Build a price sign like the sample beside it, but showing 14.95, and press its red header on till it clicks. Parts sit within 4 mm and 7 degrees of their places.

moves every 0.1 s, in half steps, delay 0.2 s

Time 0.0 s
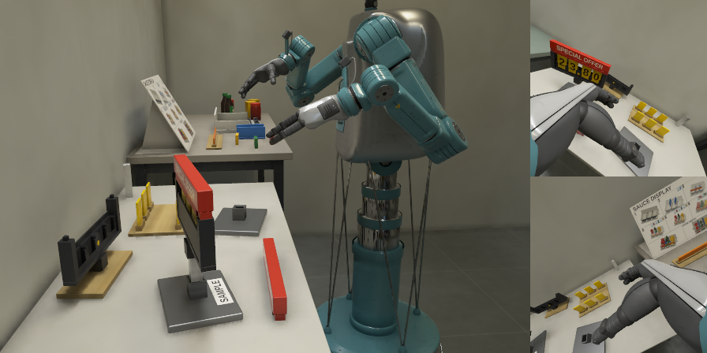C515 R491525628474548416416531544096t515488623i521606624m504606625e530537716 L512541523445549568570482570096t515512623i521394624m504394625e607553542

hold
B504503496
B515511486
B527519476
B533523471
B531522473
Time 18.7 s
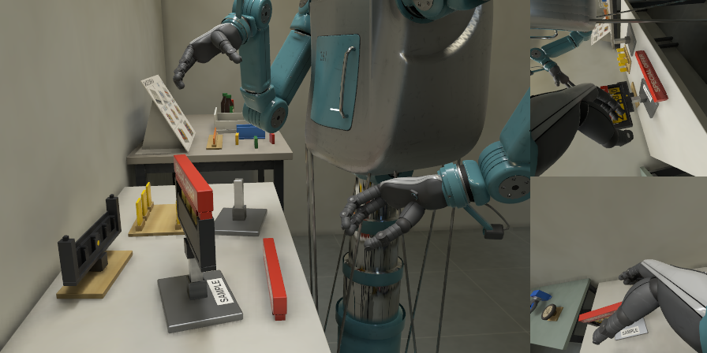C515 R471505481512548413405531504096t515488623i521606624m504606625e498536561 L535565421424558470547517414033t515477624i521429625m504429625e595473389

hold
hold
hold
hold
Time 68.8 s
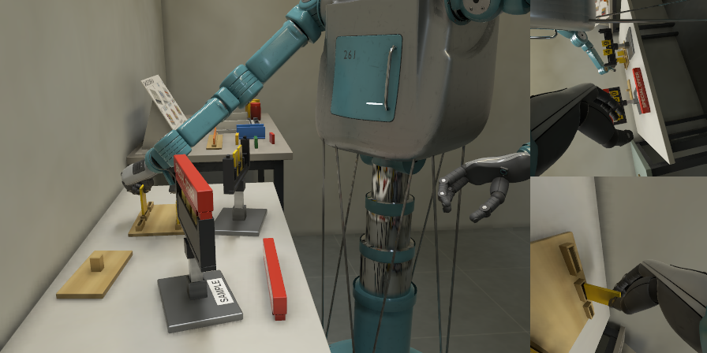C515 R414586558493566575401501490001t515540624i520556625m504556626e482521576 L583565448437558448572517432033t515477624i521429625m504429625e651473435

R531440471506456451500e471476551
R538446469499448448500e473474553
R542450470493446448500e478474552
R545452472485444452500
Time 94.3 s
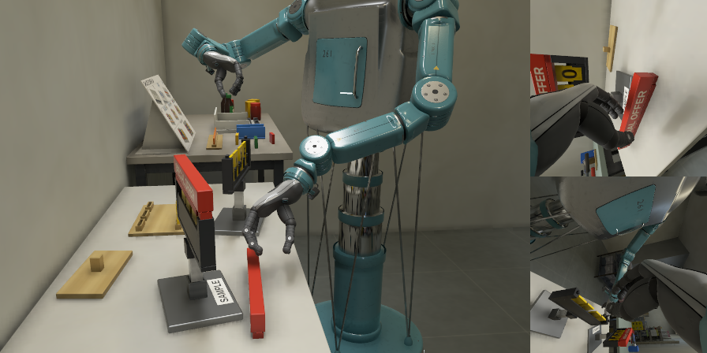C515 R471526595503581441591473468018t515531624i521563625m504564626e471502694 L501592469505576435600500508039t515480624i521426625m504426625e589527513

B514526500
B518533501
B517532501
B511521500
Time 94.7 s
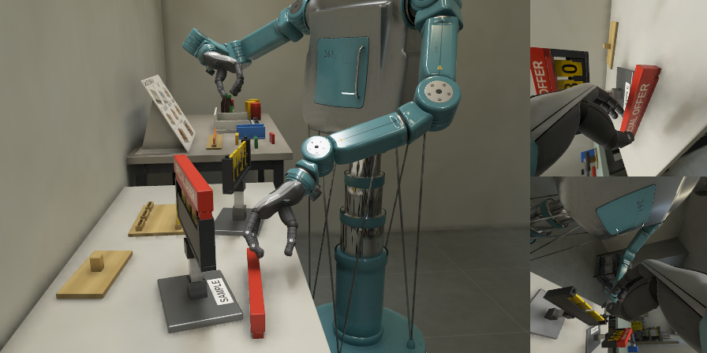C515 R472526590503580441591473468018t515531624i521563625m504564626e472502687 L502591463505575435600500508039t515480624i521426625m504426625e590527507

R499500507500500500500 B504507500
hold
hold
hold
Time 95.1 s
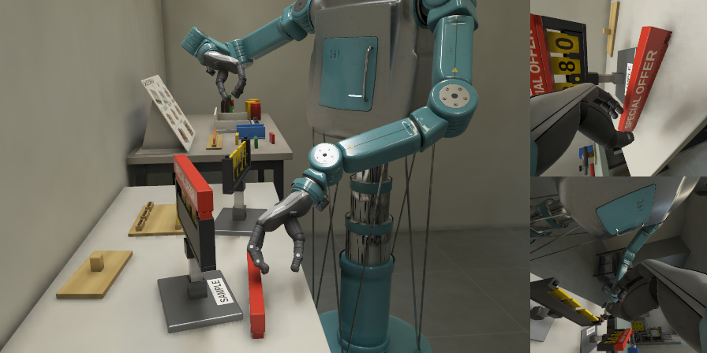C515 R474526577503581441591474468018t515531624i521563625m504564626e473502676 L504592451505576435600500508039t515480624i521426625m504426625e592527496

hold
hold
hold
R493486512497502497500 L482496506
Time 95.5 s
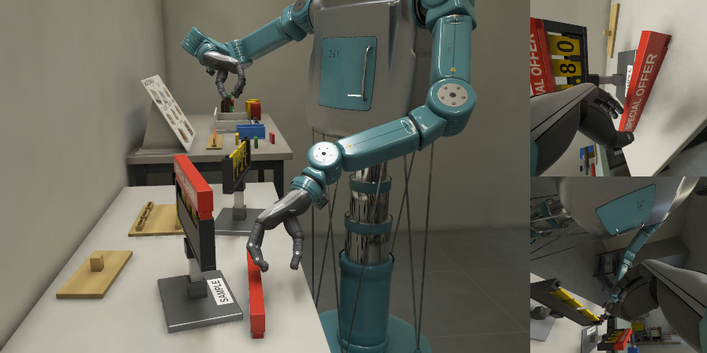C515 R474526578503581441591473468018t515531624i521563625m504564626e473502677 L504592452505576435600500508039t515480624i521426625m504426625e592527496

R485474521495506493500 L464492509500502500500
R479468529495508491500 L455492515
R478472531495508491500 L455496515
R484478523495506493500 L464502512
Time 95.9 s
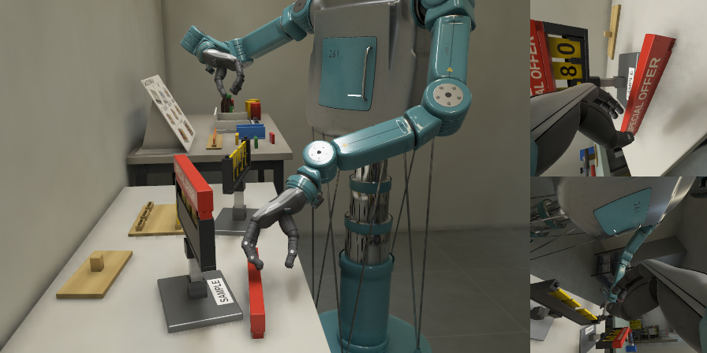C515 R472523580503580440590471467018t515531624i521563625m504564626e474501679 L500591453505576435600500507039t515480624i521426625m504426625e588527497

R490486515497504495500 L477506510
R492492509 L488506506
R495496506498502499500 L494506501
hold
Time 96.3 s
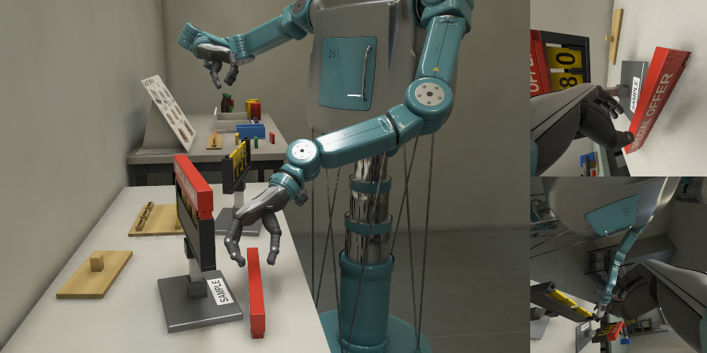C515 R469519585504577437587465464018t515531624i521563625m504564626e475497684 L493591456505576435600500507039t515480624i521426625m504426625e581527500

R500498500 L500502500
hold
hold
hold
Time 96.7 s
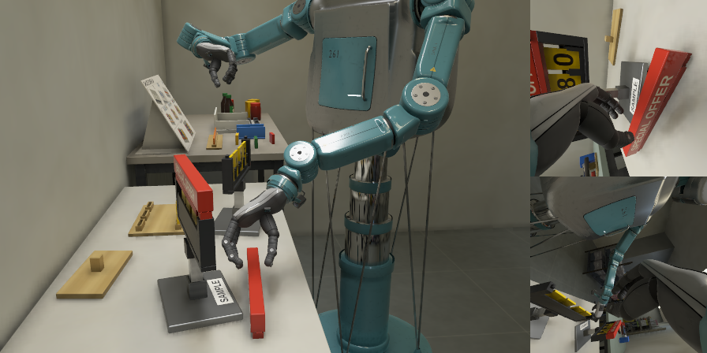C515 R468518586504577436586464463018t515531624i521563625m504564626e476497685 L492592456505576435600500507039t515480624i521426625m504426625e580527501

L502516501
L500532500
L500542500
L500540500499500502500
L500534500
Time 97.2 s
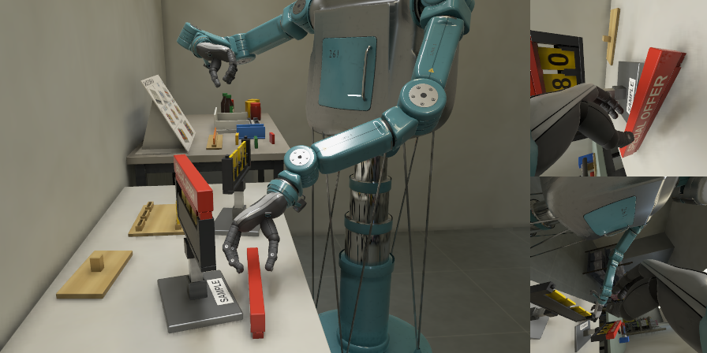C515 R468518586505577436586464463018t515531624i521563625m504564626e476497685 L492595456505576435600500507039t515480624i521426625m504426625e578527502

L502524501t500497500i500502500m500503500
L500512500t500494500i500505500m500505500
Lm500505500
Lt500495500i500505500m500505500
